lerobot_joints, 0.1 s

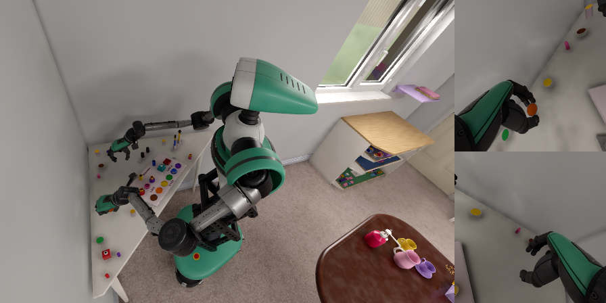R joints 19 30 -24 90 26 -59 17, 534 -227 86, -1 3 -100, 99 11 -1, 40, tips 15 20 125, 24 75 126, 7 75 125, -10 41 66, -22 39 59. L joints 60 27 -92 79 27 -48 66, 538 52 52, 1 0 -100, -98 20 -1, 26, tips 15 -26 124, 24 -67 125, 6 -67 125, -10 -40 64, -21 -39 58. Torso joints 355. Base. Camera 292 571 1019, -28 -66 -70, -96 16 23
{"right_j1.pos": 18.8, "right_j2.pos": 30.5, "right_j3.pos": -23.7, "right_j4.pos": 90.4, "right_j5.pos": 26.0, "right_j6.pos": -58.9, "right_j7.pos": 16.7, "right_grip.pos": 42, "right_thumb_x.pos": 15.5, "right_thumb_y.pos": 19.5, "right_thumb_z.pos": 124.7, "right_index_x.pos": 23.8, "right_index_y.pos": 74.9, "right_index_z.pos": 125.6, "right_middle_x.pos": 6.7, "right_middle_y.pos": 74.6, "right_middle_z.pos": 125.2, "right_ring_x.pos": -9.6, "right_ring_y.pos": 40.6, "right_ring_z.pos": 66.1, "right_little_x.pos": -21.6, "right_little_y.pos": 39.4, "right_little_z.pos": 59.3, "left_j1.pos": 59.8, "left_j2.pos": 27.1, "left_j3.pos": -91.6, "left_j4.pos": 79.2, "left_j5.pos": 27.3, "left_j6.pos": -47.6, "left_j7.pos": 65.8, "left_grip.pos": 27, "left_thumb_x.pos": 15.4, "left_thumb_y.pos": -26.4, "left_thumb_z.pos": 124.5, "left_index_x.pos": 23.8, "left_index_y.pos": -67.1, "left_index_z.pos": 125.4, "left_middle_x.pos": 5.9, "left_middle_y.pos": -67.2, "left_middle_z.pos": 125.0, "left_ring_x.pos": -10.0, "left_ring_y.pos": -40.3, "left_ring_z.pos": 63.7, "left_little_x.pos": -21.1, "left_little_y.pos": -38.9, "left_little_z.pos": 57.7, "t1.pos": 355.1, "forward.pos": 0.0, "left.pos": 0.0, "turn_left.pos": 0.0}

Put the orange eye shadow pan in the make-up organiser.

{"right_j1.pos": 25.2, "right_j2.pos": 23.9, "right_j3.pos": -24.3, "right_j4.pos": 80.6, "right_j5.pos": 16.7, "right_j6.pos": -59.7, "right_j7.pos": 24.6, "right_grip.pos": 42, "right_thumb_x.pos": 15.6, "right_thumb_y.pos": 19.8, "right_thumb_z.pos": 124.7, "right_index_x.pos": 23.7, "right_index_y.pos": 74.5, "right_index_z.pos": 125.6, "right_middle_x.pos": 6.7, "right_middle_y.pos": 74.2, "right_middle_z.pos": 126.0, "right_ring_x.pos": -9.6, "right_ring_y.pos": 40.7, "right_ring_z.pos": 65.9, "right_little_x.pos": -21.1, "right_little_y.pos": 38.7, "right_little_z.pos": 58.8, "left_j1.pos": 60.4, "left_j2.pos": 29.0, "left_j3.pos": -93.0, "left_j4.pos": 90.1, "left_j5.pos": 25.0, "left_j6.pos": -54.5, "left_j7.pos": 69.9, "left_grip.pos": 23, "left_thumb_x.pos": 15.8, "left_thumb_y.pos": -29.1, "left_thumb_z.pos": 124.0, "left_index_x.pos": 23.5, "left_index_y.pos": -65.9, "left_index_z.pos": 125.2, "left_middle_x.pos": 5.8, "left_middle_y.pos": -66.5, "left_middle_z.pos": 124.7, "left_ring_x.pos": -10.1, "left_ring_y.pos": -40.6, "left_ring_z.pos": 63.9, "left_little_x.pos": -20.7, "left_little_y.pos": -38.9, "left_little_z.pos": 58.0, "t1.pos": 354.2, "forward.pos": 0.0, "left.pos": -0.1, "turn_left.pos": 0.0}
